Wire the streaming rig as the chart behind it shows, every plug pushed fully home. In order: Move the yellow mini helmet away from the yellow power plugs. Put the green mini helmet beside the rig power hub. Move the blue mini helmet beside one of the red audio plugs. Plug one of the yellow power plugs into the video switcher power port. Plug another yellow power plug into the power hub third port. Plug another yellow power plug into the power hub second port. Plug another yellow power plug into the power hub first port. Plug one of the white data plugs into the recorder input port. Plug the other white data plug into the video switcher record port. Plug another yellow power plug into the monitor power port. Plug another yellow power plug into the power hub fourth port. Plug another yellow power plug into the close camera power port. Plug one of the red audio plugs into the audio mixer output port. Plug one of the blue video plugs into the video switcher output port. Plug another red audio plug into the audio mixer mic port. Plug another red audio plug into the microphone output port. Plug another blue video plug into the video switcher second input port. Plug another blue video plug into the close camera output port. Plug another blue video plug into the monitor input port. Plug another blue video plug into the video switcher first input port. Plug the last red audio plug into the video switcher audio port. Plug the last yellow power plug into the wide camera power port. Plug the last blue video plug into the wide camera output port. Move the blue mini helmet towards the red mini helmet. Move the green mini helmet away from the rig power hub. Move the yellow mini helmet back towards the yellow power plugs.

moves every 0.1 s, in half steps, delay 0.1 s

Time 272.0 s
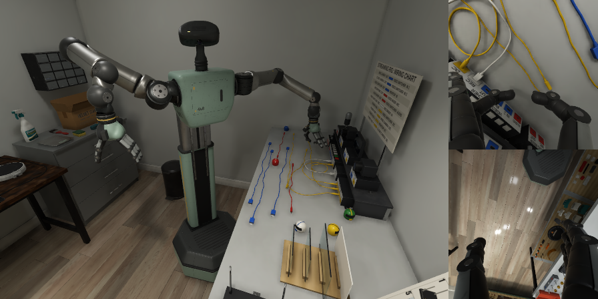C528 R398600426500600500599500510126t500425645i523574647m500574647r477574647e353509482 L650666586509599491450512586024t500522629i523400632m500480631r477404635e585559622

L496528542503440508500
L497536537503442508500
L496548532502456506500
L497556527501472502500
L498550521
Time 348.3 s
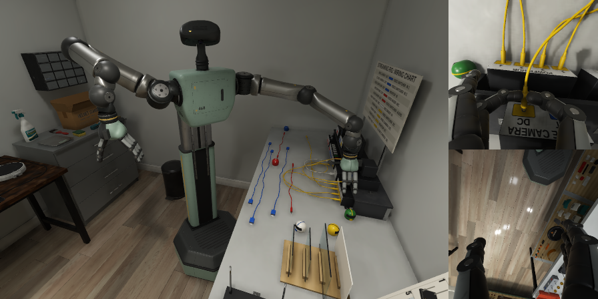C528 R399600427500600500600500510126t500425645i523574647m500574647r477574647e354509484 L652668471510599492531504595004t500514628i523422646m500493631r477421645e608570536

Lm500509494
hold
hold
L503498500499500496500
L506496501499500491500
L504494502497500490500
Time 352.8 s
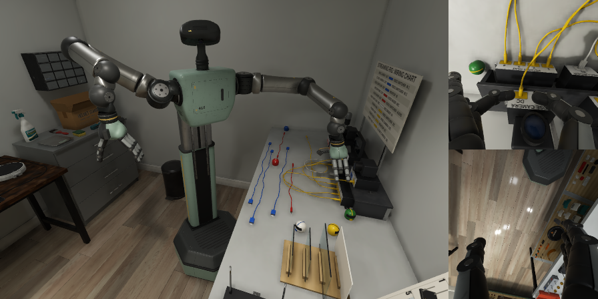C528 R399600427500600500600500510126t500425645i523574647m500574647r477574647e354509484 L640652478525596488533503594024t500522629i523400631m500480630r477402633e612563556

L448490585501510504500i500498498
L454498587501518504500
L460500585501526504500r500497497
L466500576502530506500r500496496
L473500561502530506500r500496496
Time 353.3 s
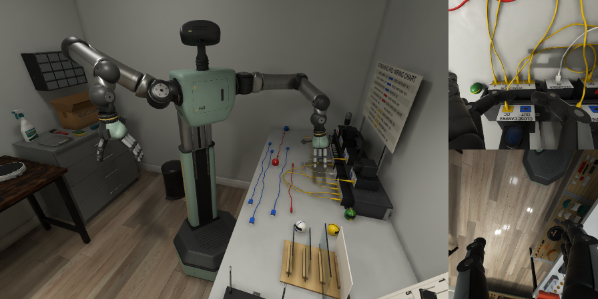C528 R399600428500600500600500510126t500425645i523574647m500574647r477574647e354509484 L627650501520597484549504587024t500521629i523398629m500480630r477401632e610561581

L485500533501518504500
L494500512500506503500
hold
hold
L498498501
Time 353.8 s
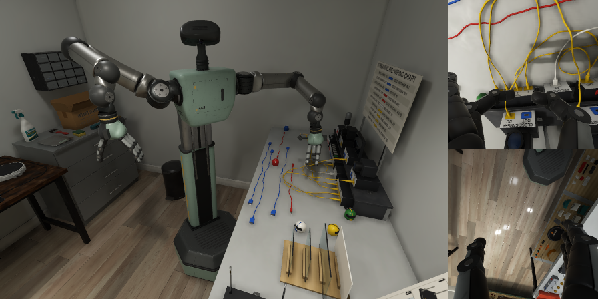C528 R399600427500600500600500510126t500425645i523574647m500574647r477574647e354509484 L624650507516597483559505581024t500521629i523398629m500480630r477401633e607560590

B496505500
B490513500
B482522499
B475530499
B469537499
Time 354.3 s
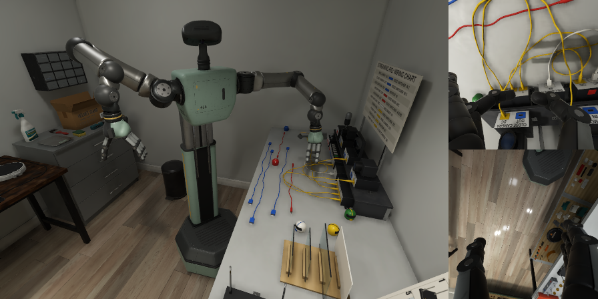C528 R402601435500600501600500510126t500425645i523574647m500574647r477574647e356509491 L627650514516597483559504581024t500521629i523398629m500480630r477401633e609560597

B465543499
B461547499
B459550499
B459550498
B460549498
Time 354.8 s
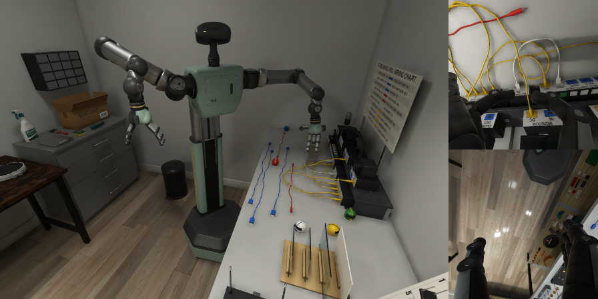C528 R413600467500600500600500509126t500425645i523574647m500574647r477574647e366509520 L638650544516597483559505581024t500521629i523398629m500480630r477401633e620560625

B463545499
B466541499
B471535499
B477528499
B484520500
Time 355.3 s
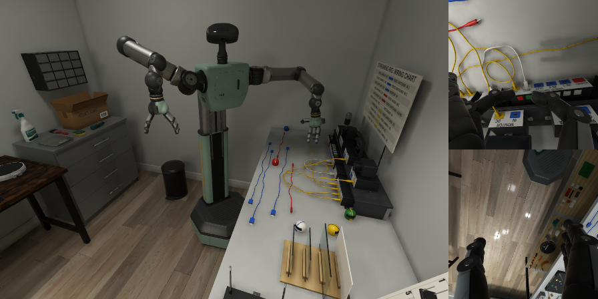C528 R423600495500600500600500509126t500425645i523574647m500574647r477574647e377509549 L649650572515597482559505580024t500521629i523398629m500480630r477401633e631560653

B491511500
hold
hold
hold
hold
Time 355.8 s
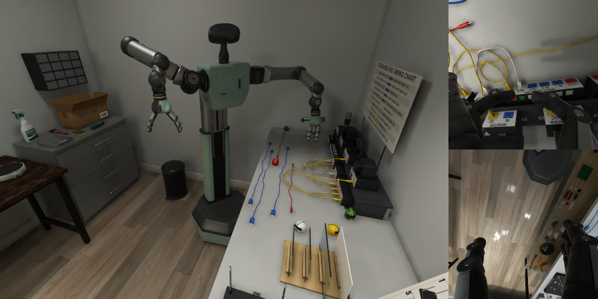C528 R424600499500600500600500509126t500425645i523574647m500574647r477574647e379509556 L650650576515597483559505580024t500521629i523398629m500480630r477401633e634560660

hold
hold
hold
hold
hold
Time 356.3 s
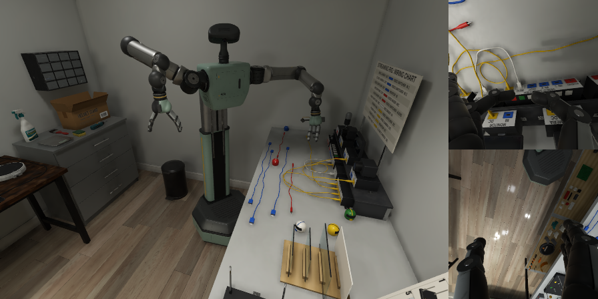C528 R424600500500600500600500509126t500425645i523574647m500574647r477574647e379509557 L650650576515597483559505580024t500521629i523398629m500480630r477401633e634560660

L481498518500514503500
L461500535500530503500
L444504538501540504500
L431510530502544506500
L422514519506546505500
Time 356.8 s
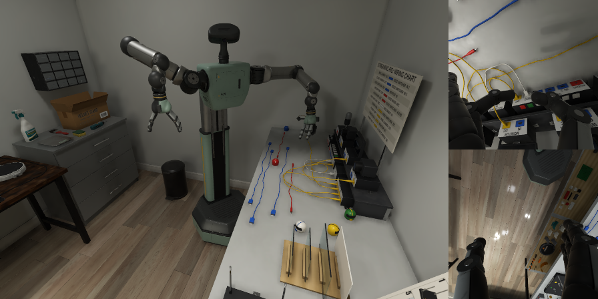C528 R424600500500600500600500509126t500425645i523574647m500574647r477574647e379509557 L641651582509598480576506564024t500521629i523398629m500480630r477401633e631560667

L419520511509548506500
L419526504511550505500
L420528498512548503500
L426532489512548503500
L430538481511548502500
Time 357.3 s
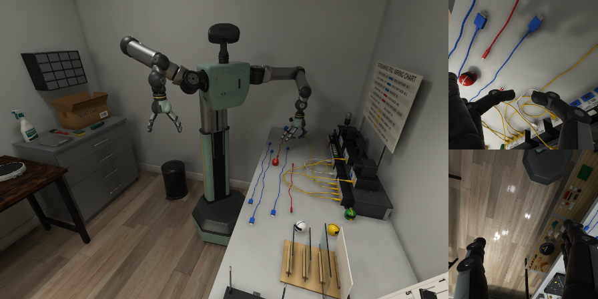C528 R424600499500600500600500509126t500425645i523574647m500574647r477574647e379509556 L618658584498599489597505524024t500521629i523398629m500480630r477401633e633561663

L432544477510548500500
L432546475508550501500e516524410
L432546485508550501500
L434544498507544500500
L443550509504530499500
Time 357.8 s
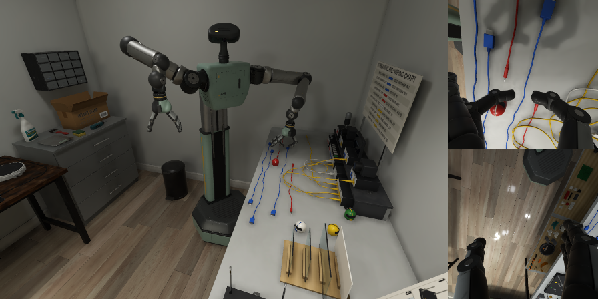C528 R424600499500600500600500509126t500425645i523574647m500574647r477574647e379509556 L600671579495600500597505478024t500521629i523398629m500480630r477401633e638568640

L458552513502516499500
L478546514
L493538510
L499520506
hold
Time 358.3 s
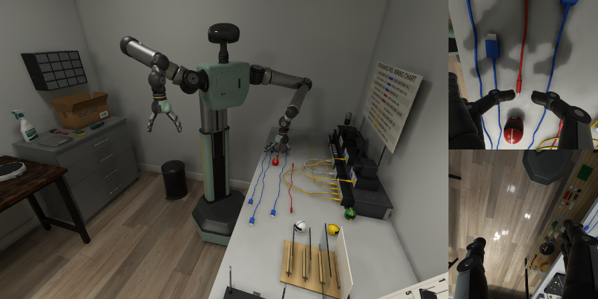C528 R424600499500600500600500509126t500425645i523574647m500574647r477574647e379509557 L592683582495600502594505468024t500521629i523398629m500480630r477401633e637576632

hold
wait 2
L494512505500502500500
L487524507500504500500
L487530507
L490530507500502500500
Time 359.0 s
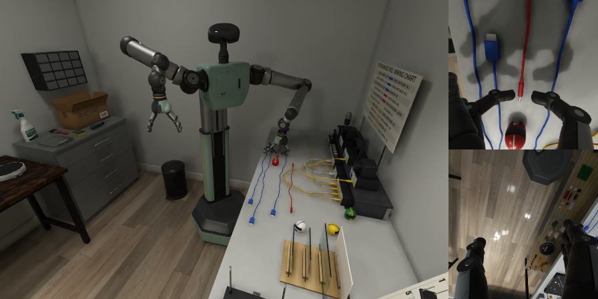C528 R424600499500600500600500509126t500425645i523574647m500574647r477574647e379509556 L590686582495600502594505466024t500521629i523398629m500480630r477401633e636578631

L495524504
L498518504
L500510503
Lt500501502
hold
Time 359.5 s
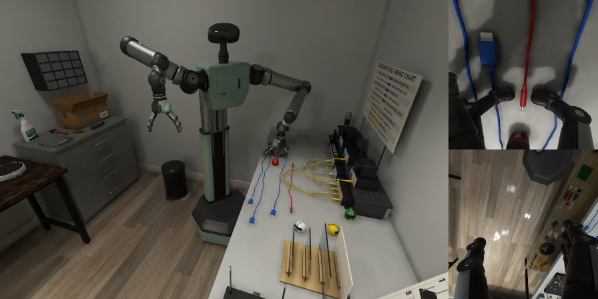C528 R424600499500600500600500509126t500425645i523574647m500574647r477574647e379509556 L589691582496600502594505466023t500521627i523398629m500480630r477401633e635581630

Lm500500501
Lm500501501
Lt500497502m500504501
hold
Lm500504501
Lt500497502m500504501
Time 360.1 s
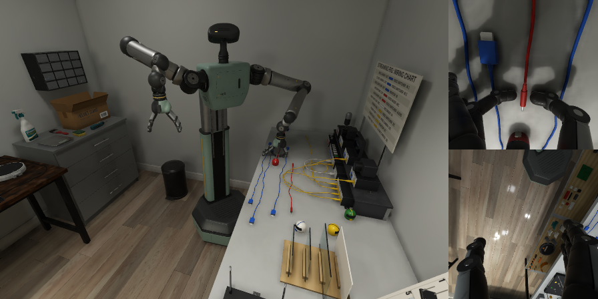C528 R424600499500600500600500509126t500425645i523574647m500574647r477574647e379509556 L589691582496600501594505466018t500519627i523398629m500483630r477401633e635581630

Lm500504501
Lm500504501
L498508504t500498501m500505500
Lt500497501m500505500
hold
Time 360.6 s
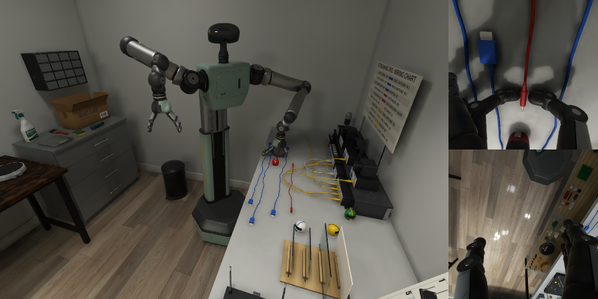C528 R424600499500600500600500509126t500425645i523574647m500574647r477574647e379509556 L589691582496600501594505466009t500516627i523398629m500489630r477401633e635581630

Lt500497502m500504501
Lt500499500i500501501m500505498r500497497
Lt500491495i500504504m500518488r500499499
Lt500483489i500506505m500527477r500502502
L498504504t500481487i500506505m500528474r500505504
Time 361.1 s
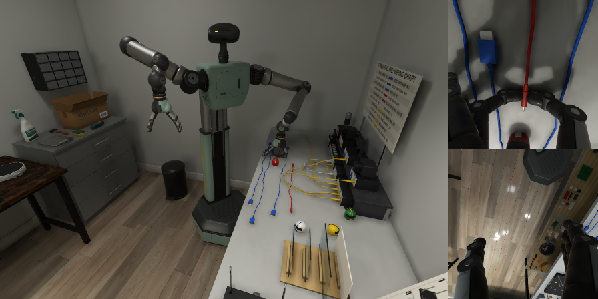C528 R424600499500600500600500509126t500425645i523574647m500574647r477574647e379509556 L589691582495600502594505466003t500514626i523399631m500493628r477402633e635581630

L500496503t500480488i500506505m500529476r500506505e501496494
L500488503i500506505r500507505e504490495
L500476503i500507505m500530475r500507505
L500468503i500506504m500530473
L500462500
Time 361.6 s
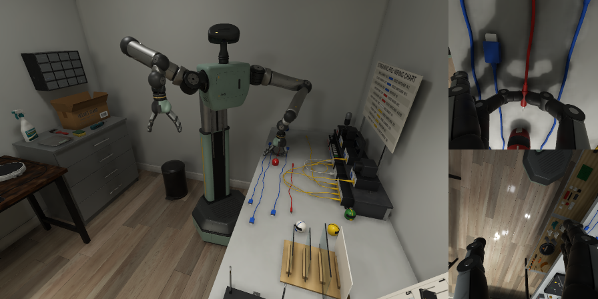C528 R424600499500600500600500509126t500425645i523574647m500574647r477574647e379509557 L589688583495600502594505466001t500512627i523409638m500493630r477412640e636580630

L498464501t500481486i500504503r500499499
L498476501i500505503
hold
Li500500499
L501500502i500501500
Li500502501
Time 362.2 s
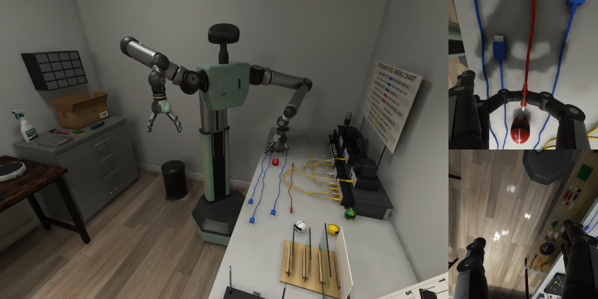C528 R424600499500600500600500509126t500425645i523574647m500574647r477574647e379509557 L589682582495600502594505466001t500512627i523415642m500493629r477416643e637577631

Li500505503
hold
L500500503
hold
hold
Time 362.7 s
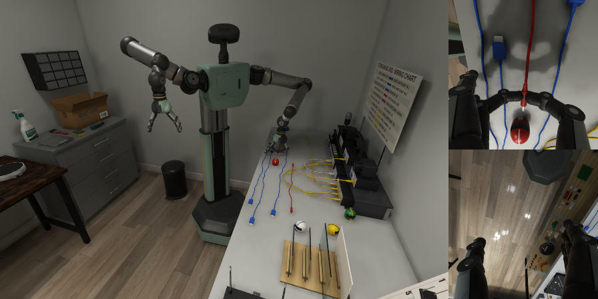C528 R424600499500600500600500509126t500425645i523574647m500574647r477574647e379509557 L589682583495600502594505466001t500512627i523419644m500493629r477416643e637577631

hold
L509472499500498500500
L520446493501494502500
L533436484501484504500
L547438476502472506500
